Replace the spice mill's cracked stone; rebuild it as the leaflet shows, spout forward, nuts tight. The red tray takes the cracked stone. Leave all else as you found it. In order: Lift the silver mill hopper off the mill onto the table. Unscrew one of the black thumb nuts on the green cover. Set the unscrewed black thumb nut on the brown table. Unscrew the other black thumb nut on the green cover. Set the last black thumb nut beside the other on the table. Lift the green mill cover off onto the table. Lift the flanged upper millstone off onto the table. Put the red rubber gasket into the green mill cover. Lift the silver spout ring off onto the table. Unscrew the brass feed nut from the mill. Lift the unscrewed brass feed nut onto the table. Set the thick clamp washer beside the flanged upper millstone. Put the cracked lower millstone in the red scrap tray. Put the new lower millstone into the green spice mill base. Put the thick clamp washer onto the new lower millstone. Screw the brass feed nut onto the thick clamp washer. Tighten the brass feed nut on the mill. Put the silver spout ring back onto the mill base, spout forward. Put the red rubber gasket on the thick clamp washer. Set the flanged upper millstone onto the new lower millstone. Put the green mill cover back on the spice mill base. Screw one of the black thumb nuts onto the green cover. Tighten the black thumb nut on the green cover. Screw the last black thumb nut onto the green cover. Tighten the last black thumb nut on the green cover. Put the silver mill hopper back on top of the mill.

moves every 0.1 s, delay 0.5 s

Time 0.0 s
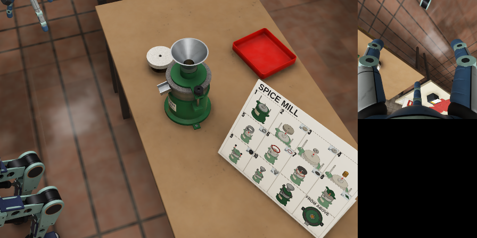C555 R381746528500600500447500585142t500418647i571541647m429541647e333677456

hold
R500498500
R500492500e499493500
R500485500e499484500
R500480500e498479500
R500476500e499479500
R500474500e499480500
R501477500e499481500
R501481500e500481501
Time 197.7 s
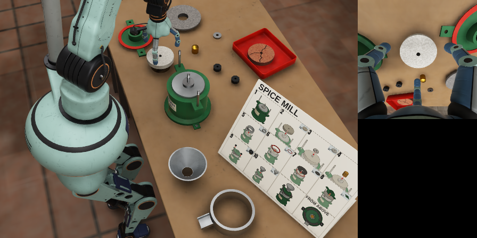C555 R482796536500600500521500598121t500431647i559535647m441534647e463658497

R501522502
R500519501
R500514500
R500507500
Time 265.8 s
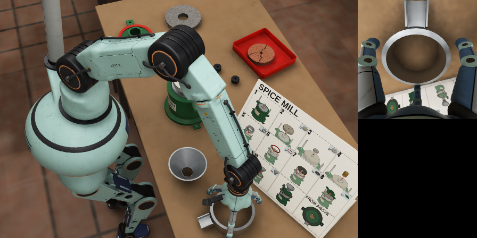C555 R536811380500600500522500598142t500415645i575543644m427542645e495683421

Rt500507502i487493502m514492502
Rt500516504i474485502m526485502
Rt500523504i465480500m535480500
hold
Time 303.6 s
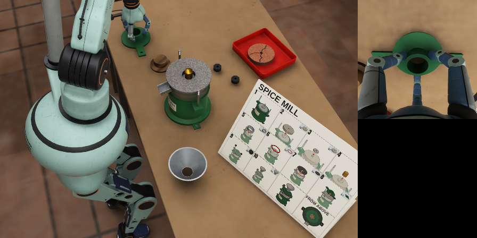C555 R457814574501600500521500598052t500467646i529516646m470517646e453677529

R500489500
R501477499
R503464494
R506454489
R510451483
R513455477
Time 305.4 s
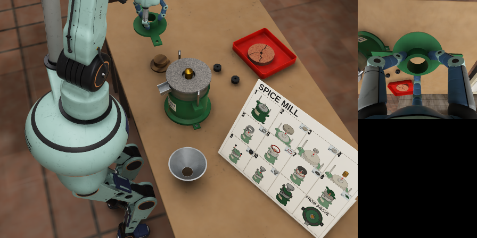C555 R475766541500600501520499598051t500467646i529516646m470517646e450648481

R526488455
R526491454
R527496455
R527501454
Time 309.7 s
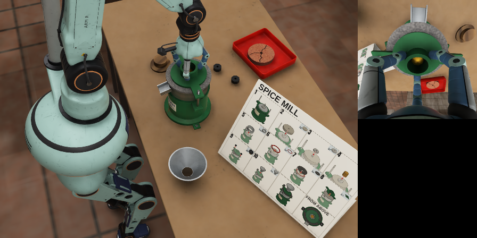C555 R506769485501600500518499598057t500464646i531518646m468518646e447645467

hold
hold
hold
hold
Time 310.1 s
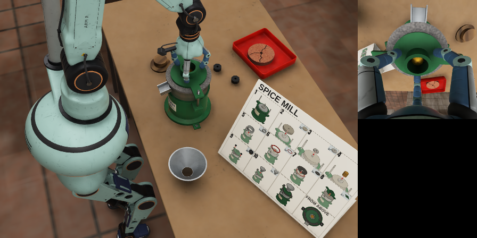C555 R506769485501600500518499598076t500454647i540523647m460523646e447645467

R500499500
R500493500
R500484500
R499482500
R500484500
R501489500
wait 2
R505493503t500503500i498499500m502499500
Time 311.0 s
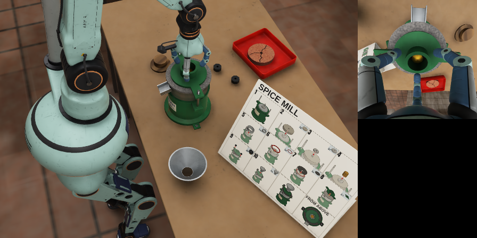C555 R506766485501600500518499598076t500454647i540523647m460523646e444645466

R512487508t500512500i490494500m511494500
R525488516499501500500t500512500
R536494522t500511500i490494500m510494500
R542502526500501501500t500506498i493496498m507496498
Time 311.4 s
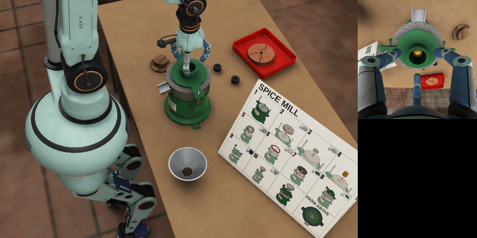C555 R506761485501600500518499598076t500454647i540523647m460523646e441644465

R543509527t500503500i497498500m503498500
R541516525t500507498i492495498m509495498
R538522524501501499500t500499501i501500501m499501501
R536528522t500498501i501500501m499501501
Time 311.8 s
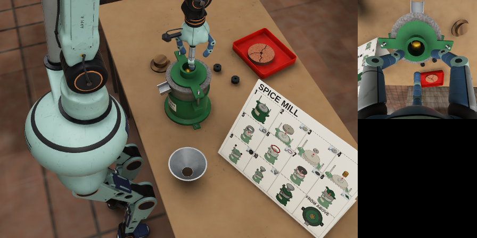C555 R512757489501600500518500598059t500463647i533519647m467519647e444645466

R534533521t500497501
R529538518
R524542515
R519546512
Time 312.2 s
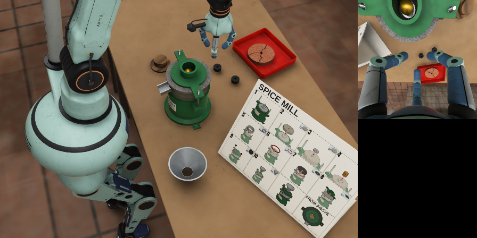C555 R530760500499600499519501598043t500471646i526515646m474515646e463651473

R514547509500501499500
R509544505
R505540503
R502530501
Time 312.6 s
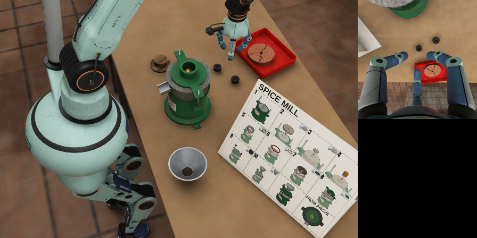C555 R545774509499600500520501598045t500469647i527515647m473515647e480661482

R501519500
R500508500
hold
hold
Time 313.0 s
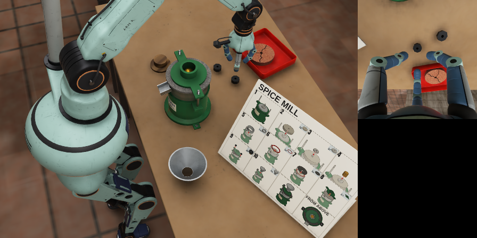C555 R552794513499600499521501598046t500469647i527515647m473515647e493674488

hold
hold
R499508499
R499516499
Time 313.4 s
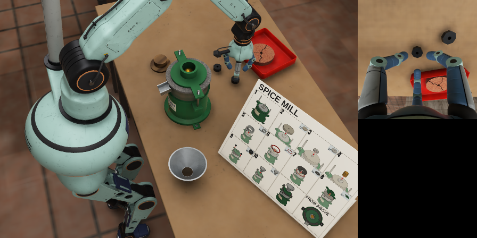C555 R553803513500600500521501598046t500469647i527515647m473515647e497679489

R500522499
R500524499
R500519500
R500513500
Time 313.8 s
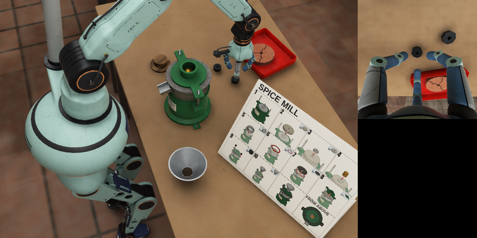C555 R553804514500600500521500598046t500469647i527515647m473515647e497679489

R499507500
hold
hold
hold
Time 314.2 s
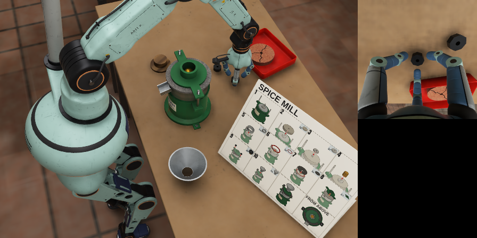C555 R552813513500600500521501598046t500469647i527515647m473515647e500684491

Rt500512500i489494500m510494500
hold
Rt500504499i497499499m503498499
Rt500504498i493496497m507496497
Rt500508497i489494495m511494495
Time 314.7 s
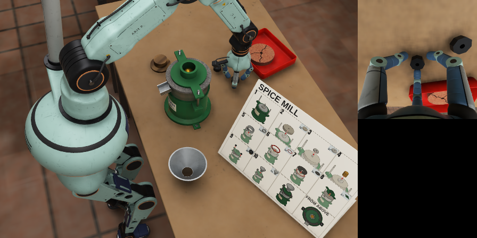C555 R552816513500600500521500598046t500469647i527515647m473515647e502686491

Rt500511496i485492493m515492493
hold
Rm513493494
hold
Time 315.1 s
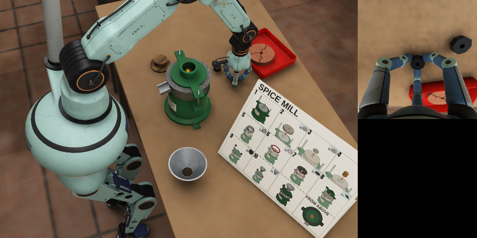C555 R552816513500600500521500598030t500478646i520511647m480511647e502686491

hold
R500490500
R500478500
R499465498500498499500
R497455495500496500500
R494451492500494500500
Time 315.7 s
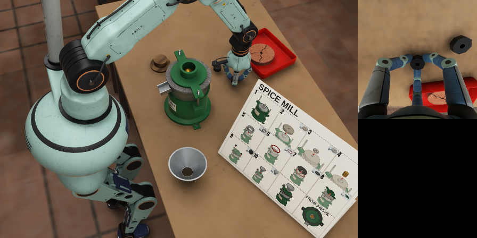C555 R552816513500600500521500598025t500480646i518510646m482510646e502686491

R491451489500491500500
R488453485500487501500
R486456481500485501500
R485462480500483501500
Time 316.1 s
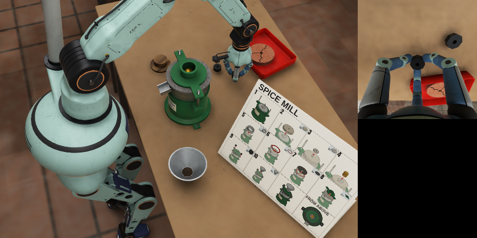C555 R552807513501600500520500598025t500480646i518510646m482510646e498680490

R484467480499483500500
R484472479499483500500
R484477479500482501500
R484480479500482501500
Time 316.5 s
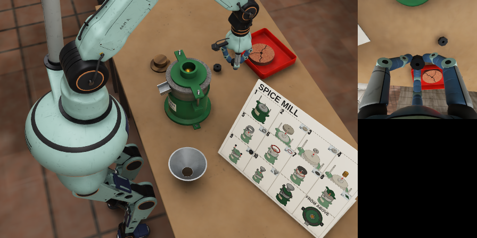C555 R548785508501600500506500600025t500480646i518510646m482510646e486666483

R485482479499483500500
R484484479499483500500
R483486479500482501500
R484488479500482501500
